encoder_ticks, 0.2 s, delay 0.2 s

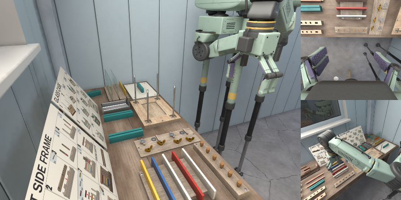R joints -106 108 72 75 -103 -111 25, 453 506 1049, 0 0 -100, 0 -100 0, 120. Torso joints 617. Base. Camera 885 871 1252, -31 -84 -45, -94 35 -1
845,3272,2862,2907,871,779,2329,120,617,0,0,2048

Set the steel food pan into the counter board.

836,3285,2878,2948,841,803,2296,97,617,0,0,2048
